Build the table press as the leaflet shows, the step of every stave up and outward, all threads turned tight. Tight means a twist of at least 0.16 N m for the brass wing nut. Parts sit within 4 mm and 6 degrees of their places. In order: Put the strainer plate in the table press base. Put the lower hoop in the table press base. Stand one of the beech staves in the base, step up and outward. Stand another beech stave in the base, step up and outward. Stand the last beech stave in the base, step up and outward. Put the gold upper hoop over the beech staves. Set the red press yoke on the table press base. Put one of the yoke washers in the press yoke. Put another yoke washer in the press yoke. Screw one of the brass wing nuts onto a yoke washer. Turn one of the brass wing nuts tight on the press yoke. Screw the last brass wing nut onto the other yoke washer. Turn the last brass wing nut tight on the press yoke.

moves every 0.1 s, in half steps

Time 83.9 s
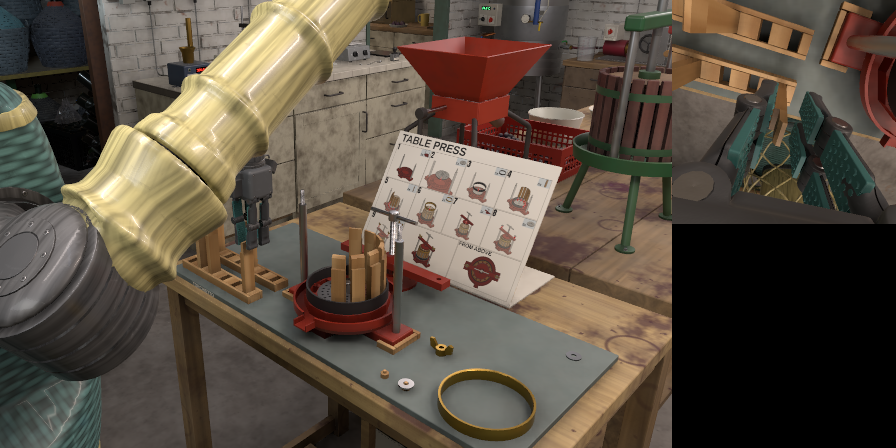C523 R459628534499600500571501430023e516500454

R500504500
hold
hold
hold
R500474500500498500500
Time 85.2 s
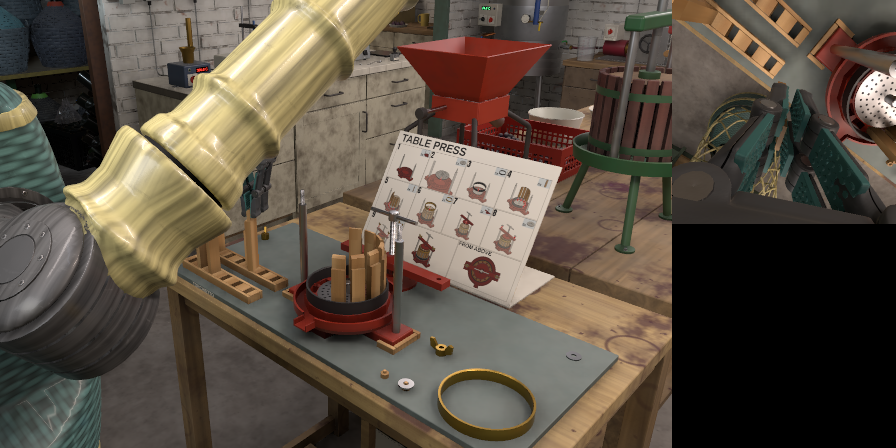C523 R463608526499600501594501467006e526496438

R521472450500462500500e539500447
R523474446500462500500e541502444
R525476444500462500500e541506442
R529478448498464500500e541510442
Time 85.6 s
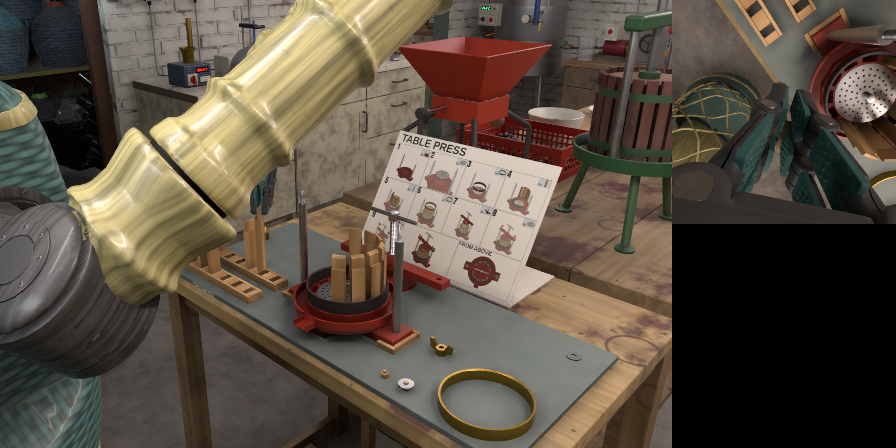C523 R468602514499600502600501495006e535496426

R534480453498464500500e539514443
R538484461498462500500e537516447
R541486468500462500500e537520451
R544490478500462498500e534524457
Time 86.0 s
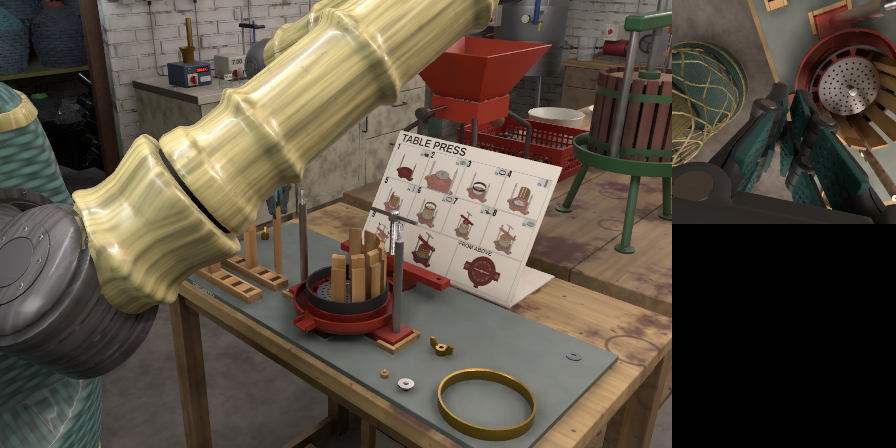C523 R477599505499600501597500523006e544500413

R547494486500462500500
R551498497498462500500
R550500505500462500500
R543508512500462498500
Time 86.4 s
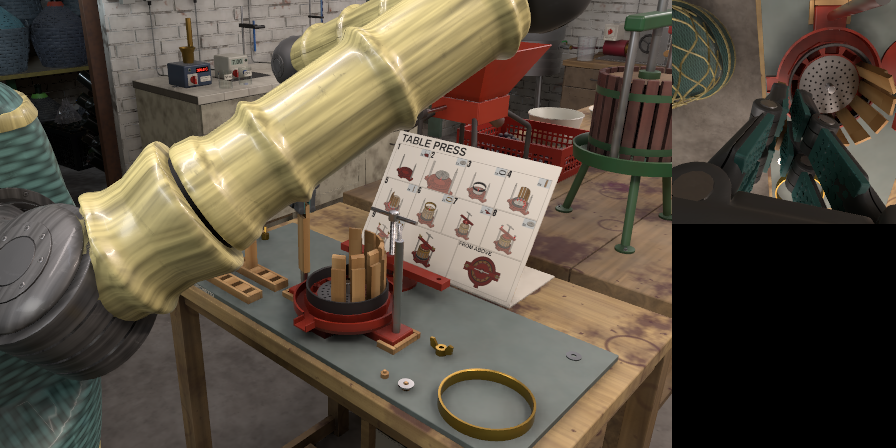C523 R488598504499600501586501551006e550506406

R537514513500464498500e518530500
R525522512500468498500e518530504
R515532509500474500500
R504548502500484500500
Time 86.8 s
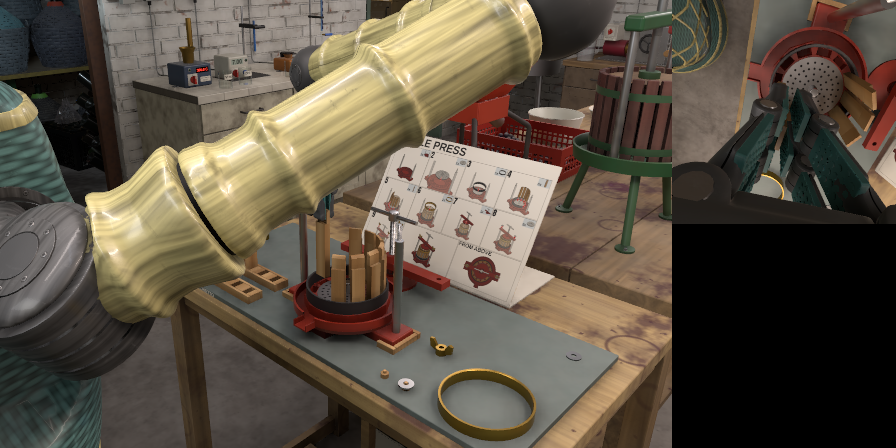C523 R494603506499600500572500570006e553512407

R498558500
R498550500e507522515
R500534500
R500516500
